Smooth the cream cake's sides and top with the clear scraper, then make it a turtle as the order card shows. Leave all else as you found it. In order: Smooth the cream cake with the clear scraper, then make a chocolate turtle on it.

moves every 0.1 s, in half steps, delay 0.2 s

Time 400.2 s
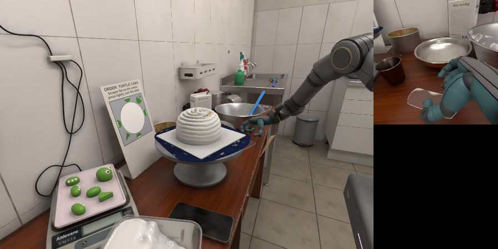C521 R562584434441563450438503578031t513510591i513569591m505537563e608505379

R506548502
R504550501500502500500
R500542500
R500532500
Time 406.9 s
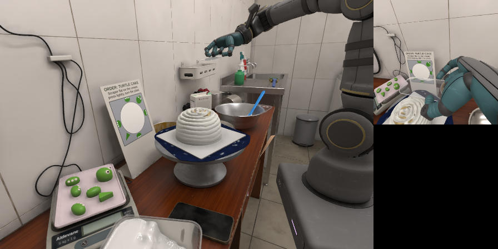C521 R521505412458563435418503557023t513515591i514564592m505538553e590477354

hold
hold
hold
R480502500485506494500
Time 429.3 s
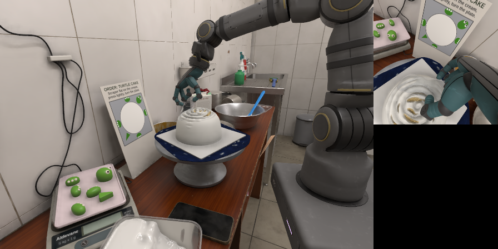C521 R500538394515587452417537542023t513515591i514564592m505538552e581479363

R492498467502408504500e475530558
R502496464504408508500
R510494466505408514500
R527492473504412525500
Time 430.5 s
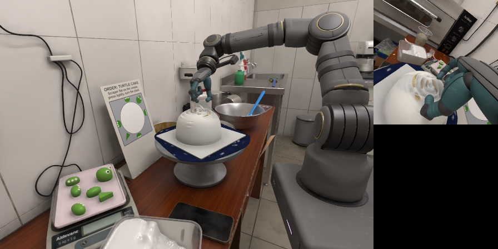C521 R512537393504594465430478432023t513515591i513564592m505538552e594492391

R495542564417518488500t501513496i502487495
R480536550434512469500t500508498i501492498
R468528536454504451500t500507498
R456512520480500436500
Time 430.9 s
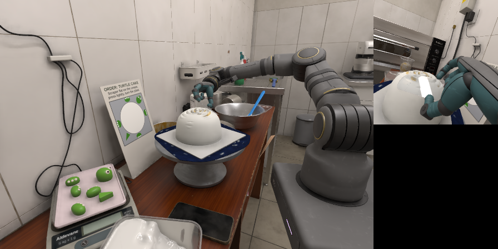C521 R513542405496564423425447460023t514515591i514564592m505538552e596513407

R448502506502500427500t500509498i501491497
R448492494521504431500t500507498i501493498
R452488484531506441500t500509498i501491497
R455488477533508452500t501507498i501493498e451446462
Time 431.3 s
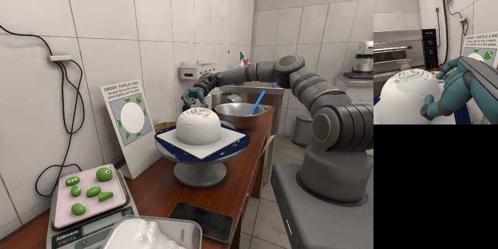C521 R506544408517552416410474466023t513515591i514564592m505538552e583518410

R458490469532510459500t500506498
R470488460535510473500
R486484452537510487500
R508480449536508504500
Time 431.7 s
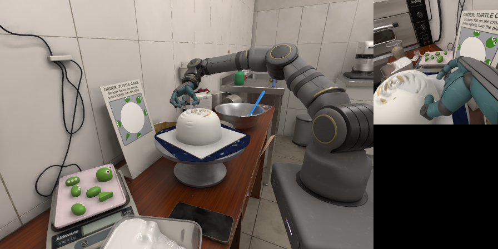C521 R499543404530560426405508469023t513515591i514564592m505538552e573510405

R526480455533506517500
R543484469523502527500
R552490484512502534500e574454453
R552498506498500533500e567482480
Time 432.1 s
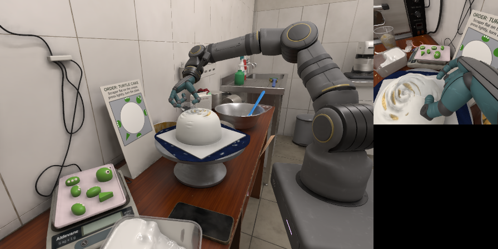C521 R500540396525575439404512475023t513515591i514564592m505538552e579497396

R547504524485500531500e553510509
R531510543475498521500
R514516552468496509500
R489518552468494493500
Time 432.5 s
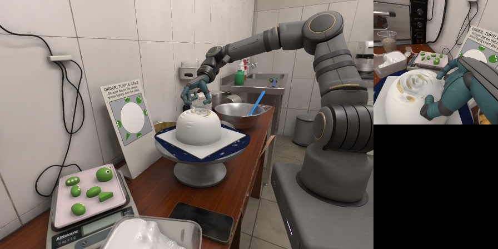C521 R508540397510578438403492476023t513515591i514564592m505538552e591492391

R470518545471494481500
R455512524486494475500
R450502500502494474500t501507499
R462494474517494483500t501508498i501492497
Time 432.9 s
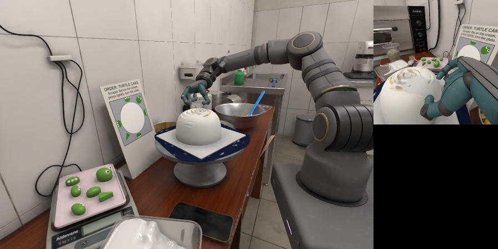C521 R507542406514565425404491474023t513515591i514564592m505538552e588503402

R478488459525494493500t501507499i501493498
R499480464520494503500
R507468480510494507500
R488446496504496505500t500506498e487488488
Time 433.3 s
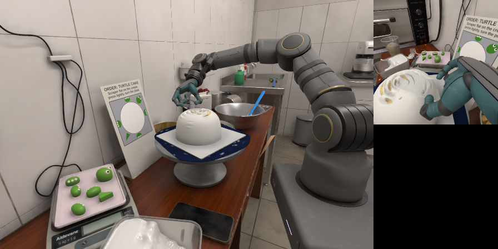C521 R501542402523569432404503471023t514515591i514564592m505538552e579503401

R456426505i500494498e456502492
R430430508504500501500
R423448510504502501500t500507499i501493498
R445472507t500509498i501492497
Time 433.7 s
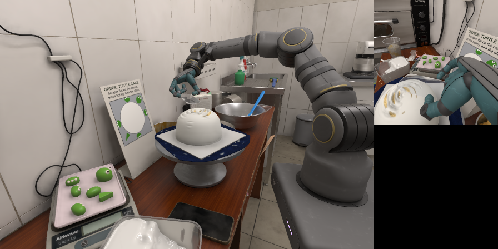C521 R498532401523572435405501469023t514515591i514564592m505538552e578500398

R472488504t500510498i501490497
Rt500509498i501492497
Rt500506498i501494498
hold
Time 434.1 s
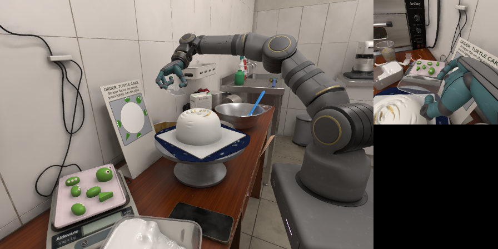C521 R489527402522573436405502469023t514515591i513564592m505538552e567504399

hold
hold
R500500497
hold
hold
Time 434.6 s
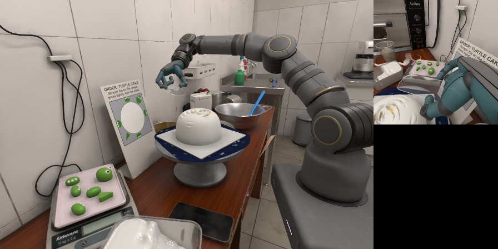C521 R489527402522573436405501469023t513515591i513564592m505538552e567504399

hold
R510494493514486508500
R521488485531472515500
R535486476550450527500
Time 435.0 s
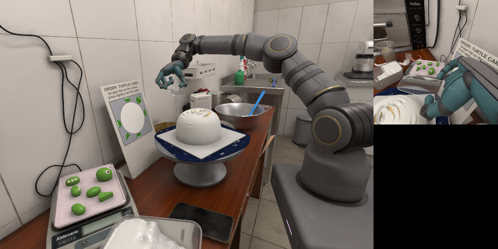C521 R489527402522573436405501469023t514515591i513564592m505538552e568504399

R544488470562434531500t500508499i501493498
R548494466565420533500t500509498i501491497
R548498466563414529500t500511498i502490497e528448451
R545504469559410524500t500512497i502489496
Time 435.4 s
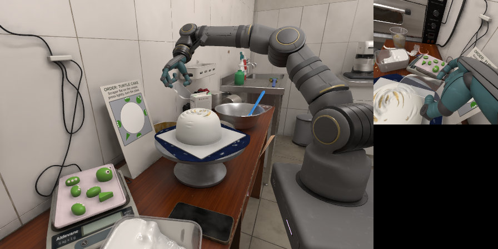C521 R494526399524589462415500447023t513515591i513564592m505538552e571498395

R546506472556406519500t500513496i502487495
R545510473551402515500t501514496i502486495
R543512475544398510500
R542514476539396504500e524474461
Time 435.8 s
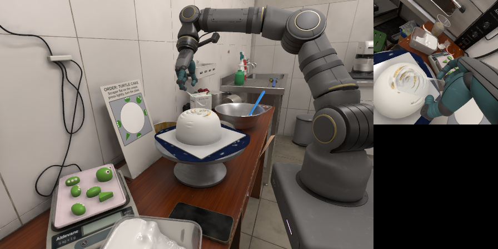C521 R502527395516598508452515413023t513515591i514564592m505538552e576490387

R541514478536394499500
R539516481532394494500
R537518483527392487500
R533520485521392481500t501512497i501489496
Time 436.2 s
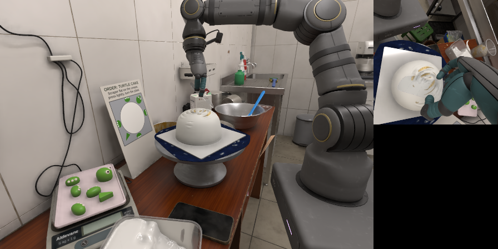C521 R509529392496593538509538408023t513515591i514564592m505538552e581485380

R529522487516392475500t501508498i501492498
R520522490510400473500t500506498i500494498
R510524490505416474500t501508498i501492498
R499528484503450482500t501509498i501491497
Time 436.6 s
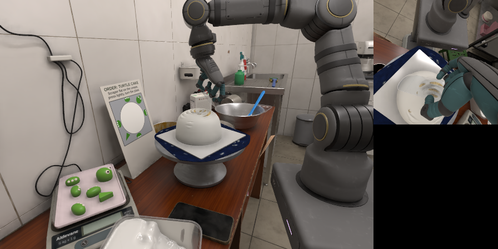C521 R515532389477588542565546439023t513515591i514564592m505538552e584484379

R491532476502488491500t501508498i501492497
R489524472501526498500t500506498i500494498
R486510472502552501500
R485502477503566502500
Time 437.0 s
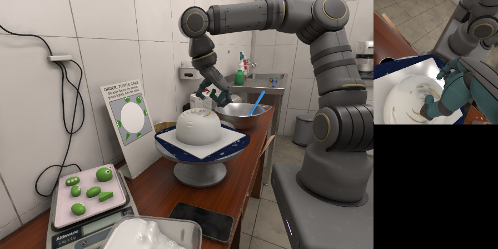C521 R516537386474590535587538468023t513515591i514564592m505538552e581485381

R483500480503572502500
R479500482503574502500
R476500485503574502500
R474500488502576501500
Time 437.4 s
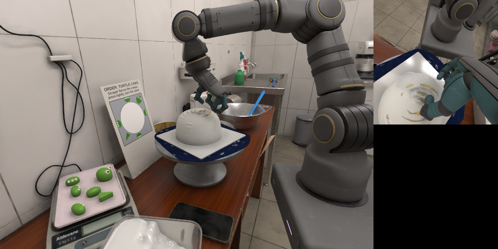C521 R514538382487589544571539442023t513515591i513564592m505538552e577485378

R473500490500576500500e474506501
R472500494499578502500
R470500497499580502500
R469498505498582503500
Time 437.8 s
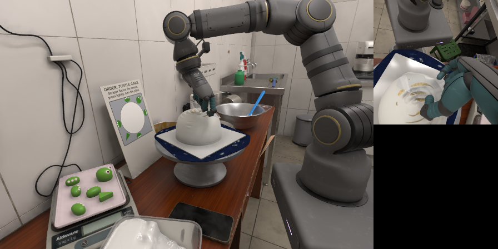C521 R510539380508588546538540417023t513515591i513564592m505538552e572486378

R471498509496582505500
R473498513498582506500
R477498515498584506500e510494490
R477498518498584506500e512490487
